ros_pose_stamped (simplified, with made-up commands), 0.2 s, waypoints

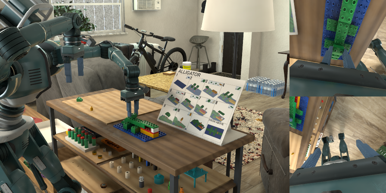R 331 -120 327, 0 0 -100, 0 -100 0, 110. L 488 187 78, -1 0 -100, -65 -76 0, 30. Base. Camera 825 -1292 590, -18 95 -27, 98 18 -1
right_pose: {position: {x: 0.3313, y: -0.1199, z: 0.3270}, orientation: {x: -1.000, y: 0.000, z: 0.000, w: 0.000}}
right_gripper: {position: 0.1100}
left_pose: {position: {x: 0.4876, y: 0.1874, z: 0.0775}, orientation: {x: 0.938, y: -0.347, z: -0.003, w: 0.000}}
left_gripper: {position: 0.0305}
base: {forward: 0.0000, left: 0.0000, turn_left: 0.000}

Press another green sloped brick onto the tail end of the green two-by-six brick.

right_pose: {position: {x: 0.3314, y: -0.1199, z: 0.3270}, orientation: {x: -1.000, y: 0.000, z: 0.000, w: 0.000}}
left_pose: {position: {x: 0.4876, y: 0.1874, z: 0.0735}, orientation: {x: 0.938, y: -0.346, z: -0.002, w: 0.001}}
left_gripper: {position: 0.0000}
base: {forward: 0.0000, left: -0.0001, turn_left: 0.000}
